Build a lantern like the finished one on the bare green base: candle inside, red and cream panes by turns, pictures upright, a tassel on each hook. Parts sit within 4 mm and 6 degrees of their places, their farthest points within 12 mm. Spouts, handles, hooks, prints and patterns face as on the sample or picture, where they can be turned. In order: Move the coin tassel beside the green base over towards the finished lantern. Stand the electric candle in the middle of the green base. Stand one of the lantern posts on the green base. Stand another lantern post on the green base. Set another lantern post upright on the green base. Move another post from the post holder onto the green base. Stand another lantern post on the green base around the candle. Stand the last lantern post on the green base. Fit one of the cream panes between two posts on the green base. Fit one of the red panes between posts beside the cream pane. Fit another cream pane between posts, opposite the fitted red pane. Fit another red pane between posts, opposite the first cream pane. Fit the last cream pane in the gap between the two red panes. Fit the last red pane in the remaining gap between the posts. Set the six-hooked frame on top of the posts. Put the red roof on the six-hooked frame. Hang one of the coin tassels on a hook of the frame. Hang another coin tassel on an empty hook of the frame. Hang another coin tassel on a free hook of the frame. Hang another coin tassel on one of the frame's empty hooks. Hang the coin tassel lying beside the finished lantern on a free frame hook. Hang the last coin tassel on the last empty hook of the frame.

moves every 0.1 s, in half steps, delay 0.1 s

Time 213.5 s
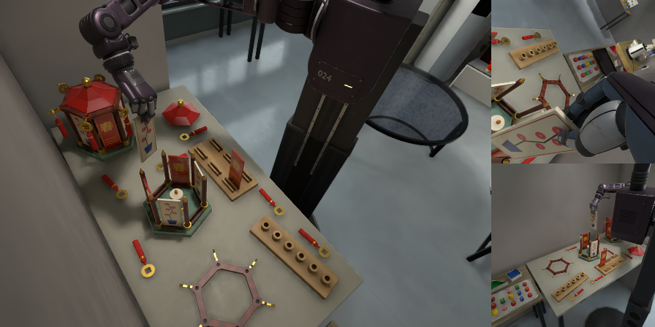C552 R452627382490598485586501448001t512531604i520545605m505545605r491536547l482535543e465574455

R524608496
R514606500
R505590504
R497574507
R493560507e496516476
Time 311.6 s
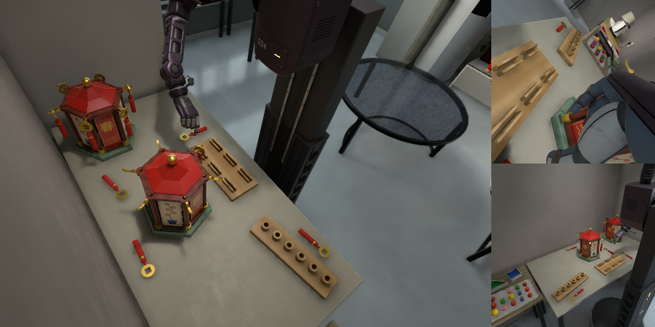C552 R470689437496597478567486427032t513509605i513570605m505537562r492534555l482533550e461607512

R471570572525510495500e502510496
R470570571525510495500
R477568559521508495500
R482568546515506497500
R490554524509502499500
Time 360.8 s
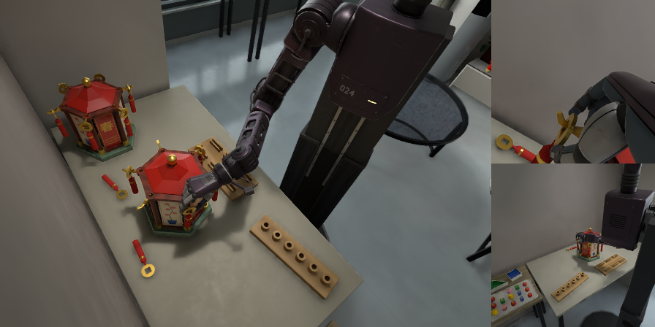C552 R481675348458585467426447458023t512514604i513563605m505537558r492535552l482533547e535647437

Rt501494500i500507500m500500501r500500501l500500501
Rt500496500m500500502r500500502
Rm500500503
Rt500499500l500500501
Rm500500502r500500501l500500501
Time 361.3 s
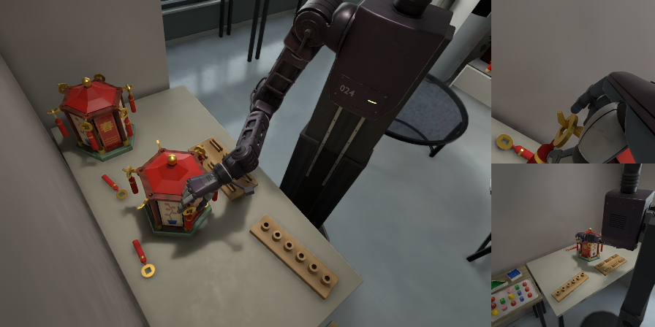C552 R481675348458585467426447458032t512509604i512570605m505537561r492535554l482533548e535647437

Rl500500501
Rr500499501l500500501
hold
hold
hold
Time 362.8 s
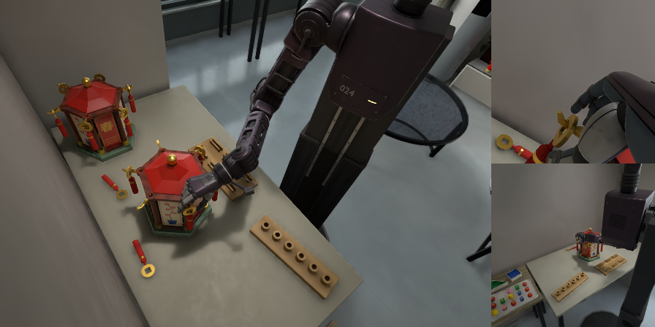C552 R481675348458585467426447458032t512508604i512570605m505537562r492534555l482533550e535647437

R502474499
R497448499499500498500e474492508
R491428504499500496500e459488511
R479414512497502488500e446482512
R467414520497502481500e436476512
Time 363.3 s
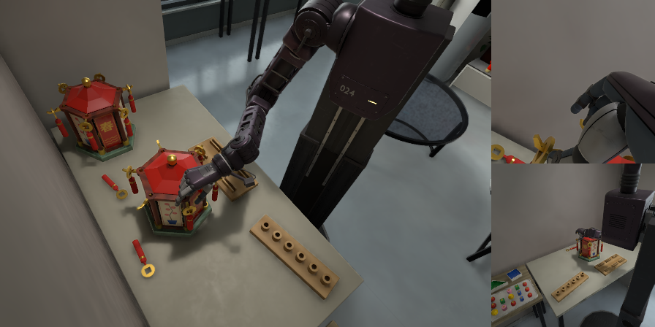C552 R479664348460585467425449459032t512508604i512570605m505537562r492534555l482533550e531645439

R455420526494502473500e425466517
R444432531495502467500e421458519
R439450534493504464500e427452525
R439462534492504462500
R440474536492504462500
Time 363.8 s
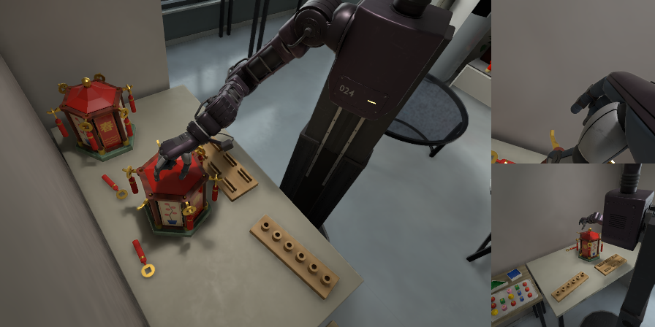C552 R467647356482591463413468463032t512508604i512570605m505537562r492534555l482533550e513637443

R440478536493504461500
R440482536494504463500
R442484532493504464500
R455488526494504473500
R469490518497502481500
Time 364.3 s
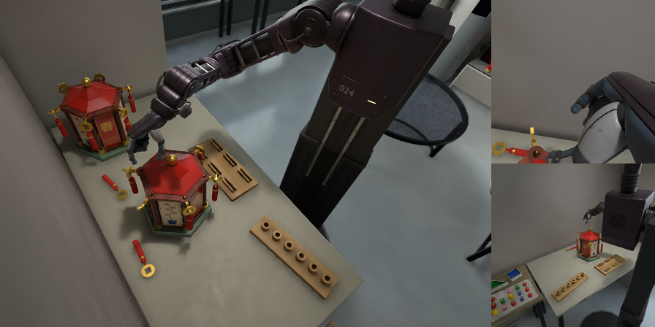C552 R453642365510590457406494467032t512508604i512570605m505537562r492534555l482533550e501625449

R485494510499502491500
hold
R502500499500500500500
R503500498
hold
B500497500
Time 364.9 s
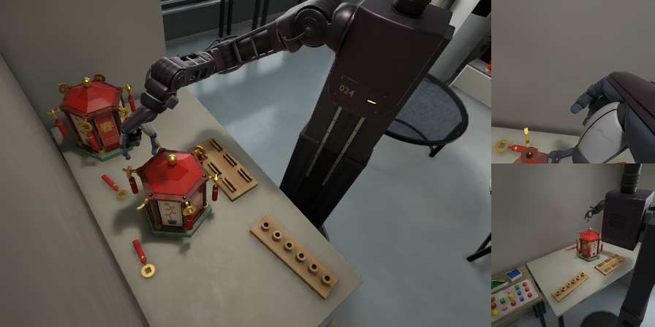C552 R450641367515588456405500468032t512508604i512570605m505537562r492534555l482533550e499622450

B501489500
B501476500
B502464500
B502456500
B503451500
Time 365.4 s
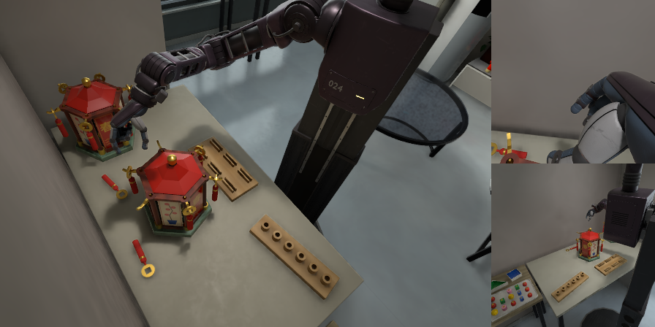C552 R441641372515588456405500468032t512508604i512570605m505537562r492534555l482533550e492622454

B503450500
B503454500
B502460500
B501470500
B501482500
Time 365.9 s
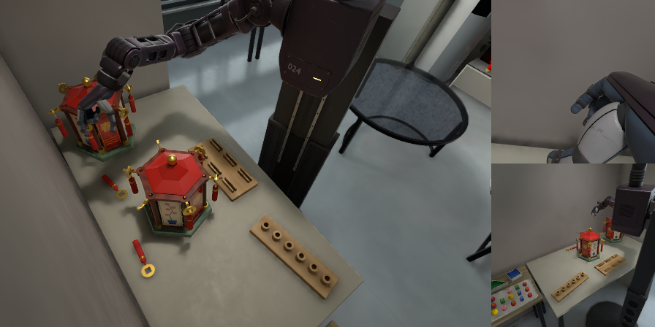C552 R419642384515588456405500468032t512508604i512570605m505537562r492534555l482533550e470622466

hold
hold
hold
hold
hold
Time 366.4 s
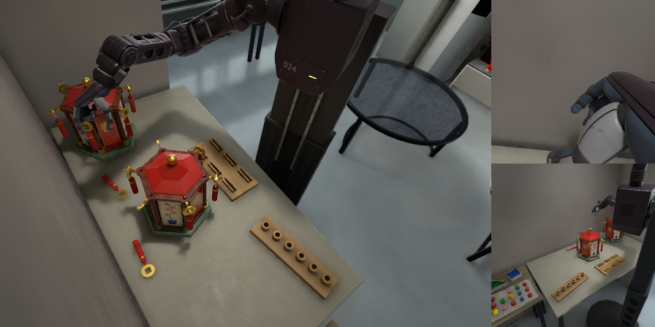C552 R418641385515588456405500468032t512508604i512570605m505537562r492534555l482533550e466623468

hold
hold
hold
hold
R502506499
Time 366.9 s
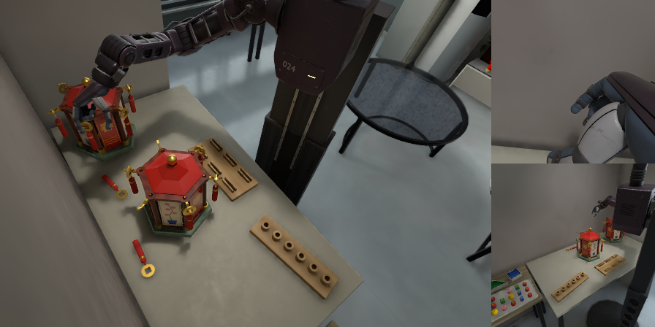C552 R417641385515588456405500468032t512508604i512570605m505537562r492534555l482533550e466622468

R500518500e500518500
R502534499e498534501
R502546499e500548500
R502556499e503550501
R502556499e504550499
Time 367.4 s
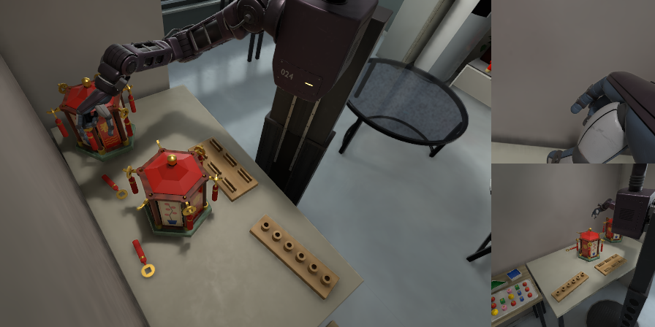C552 R417649385515588456405500468032t512508604i512570605m505537562r492534555l482533550e466628468

R503546498e501544502
R502542499e500544500
R502542499e498544501
R502544499e500546500
R502542499e498544501
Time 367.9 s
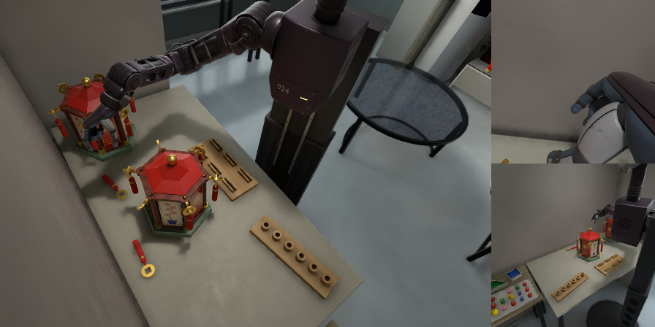C552 R417661385515588456405500468032t512508604i512570605m505537562r492534555l482533550e467640468

R502546499e500546500
R502542499e498544501
R502532499e496540501
R502514499e496524501
hold
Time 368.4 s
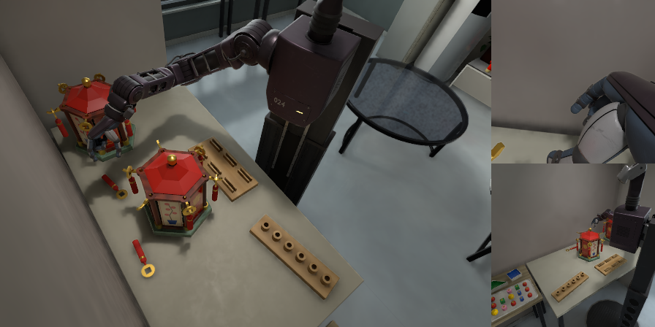C552 R417671385515588456405500468032t512508604i512570605m505537562r492534555l482533550e467651468

hold
hold
hold
R502514499
R502530499
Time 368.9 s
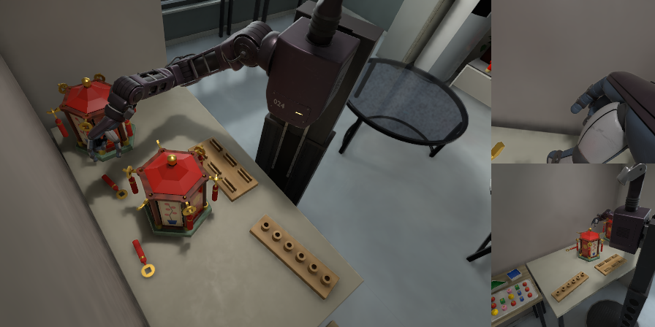C552 R417671385515588456405500468032t512508604i512570605m505537562r492534555l482533550e466652468

R503554501
R501574502
R501588502
R502592499
R503594498
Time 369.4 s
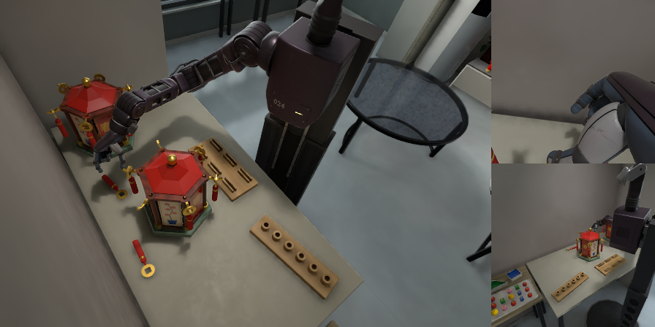C552 R417687386515588456405500468032t512508604i512570605m505537562r492534555l482533550e471657468

R502594499
R502590499
R502584499
R502566499
R502542499
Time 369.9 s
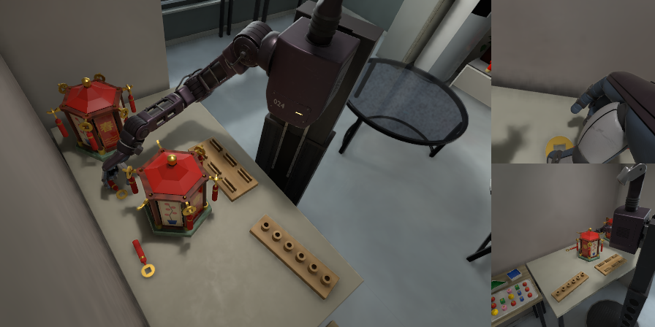C552 R417708385515588456405500468032t512508604i512570605m505537562r492534555l482533550e477663463

R502520499
hold
hold
hold
R503506501
R503516501
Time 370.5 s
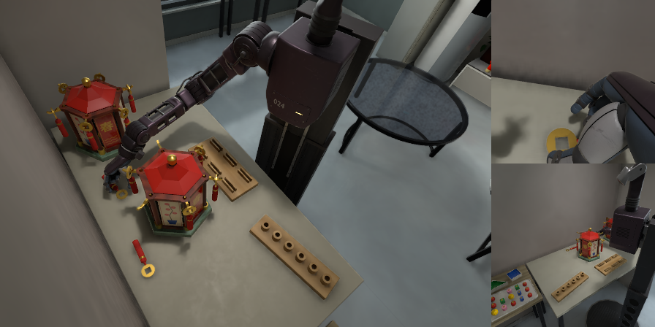C552 R417714385515588456405500468032t512508604i512570605m505537562r492534555l482533550e478665462

R501528502
R500536500500502500500
R502534499
R502524499
R500510500500500500500
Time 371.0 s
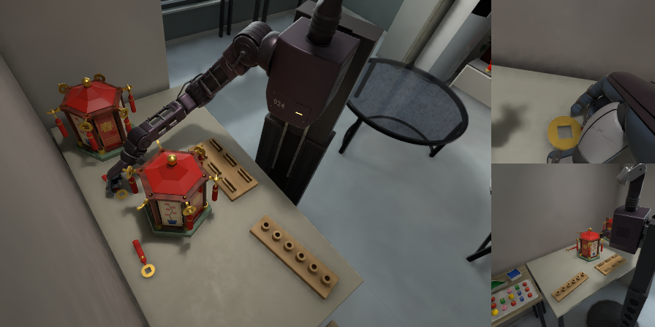C552 R417721386515588455405500469032t512508604i512570605m505537562r492534555l482533550e479666459

hold
hold
R502500499t500506500i500495500
hold
Ri500495500
Rt500504500i500495500
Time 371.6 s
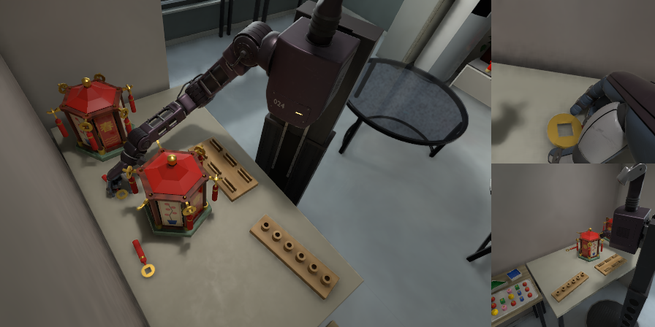C552 R417722386515588455405500469027t512512604i512566605m505537562r492534555l482533550e478666459

Rt500504500i500495500
Ri500495500
R502498499t500501500i500499500
R502488499m500500499r500500499
R503478501
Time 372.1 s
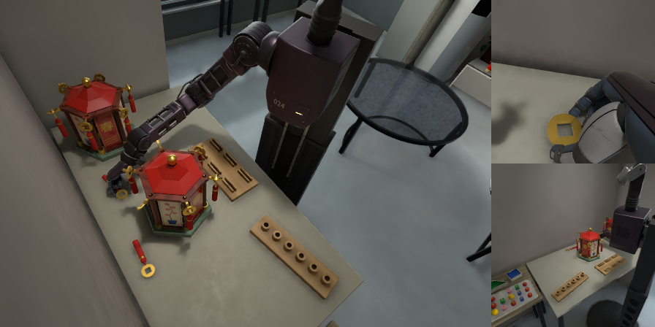C552 R417722386515588455405500469023t512515605i512563606m505537562r492534555l482533550e478666459

R503464501l501500499
R502458499
R502454499
R502454499
R502452499
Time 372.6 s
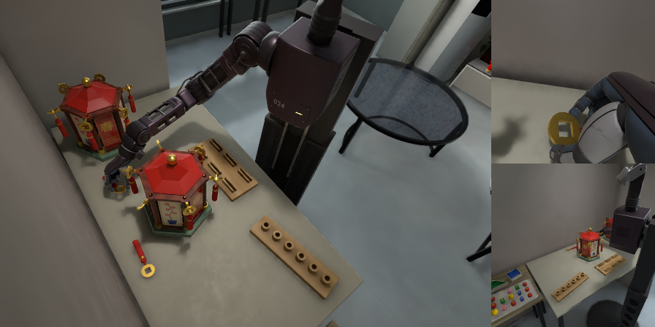C552 R417714386515588455405500469023t512515605i512563606m505537561r492534554l483533549e478665462

R502454499t500502500i500497500
R500454500
R502454499
R502454499
R502454499
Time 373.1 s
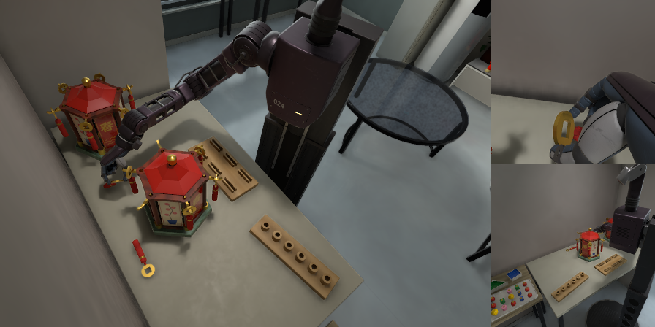C552 R417701386515588455405500469023t512515605i512563606m505537561r492534554l483533549e476662465

R502454499
R501454497
R501460497
R502470499
R502482499
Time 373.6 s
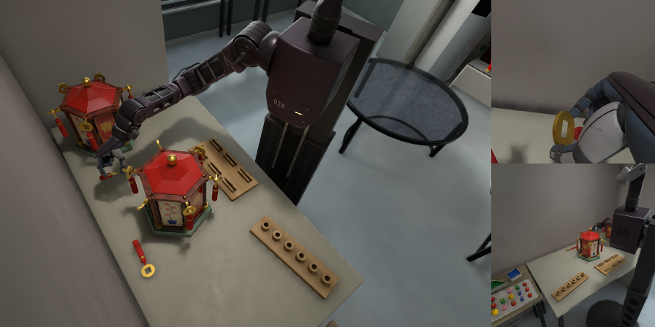C552 R417691386515588455405500469023t512515605i512563606m505537561r492534554l483533549e474660467

hold
hold
hold
R507494507498500497500t500504499i500496499m500500499r500501499
R517490518496500491500m500500498l500500499
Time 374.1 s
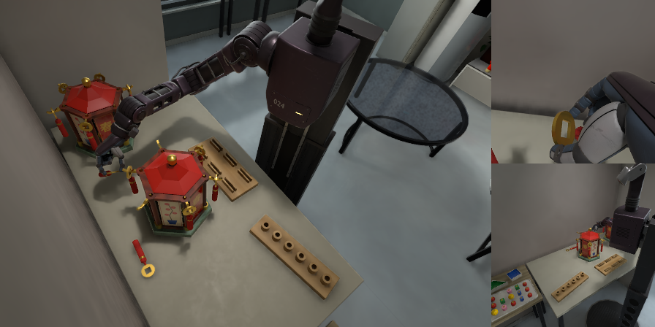C552 R417689386515588455405500469023t512515605i512563606m505537561r492534554l483533549e473659467

R529480536494500480500t500505499i501495499r500501498
R540474548490500471500m500500498l500500499
R548470557487500466500l500500499e518470563
R550468560487498466500
R553466561485498464500
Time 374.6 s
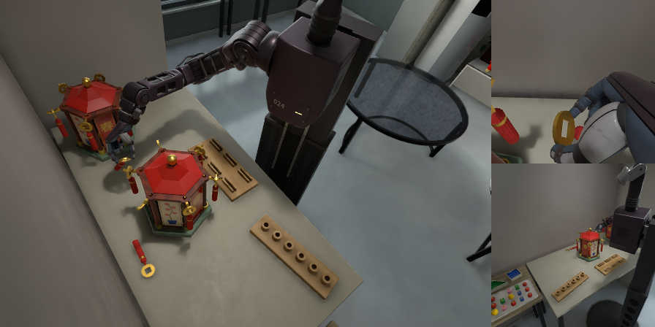C552 R424684395530581449406515469022t512515604i513562605m505537559r492535552l482533548e476655477

R553468561487498463500
R553470561487500463500
R551470557488500465500
R553472544488500467500e532478541
R553476525490498471500e523476535
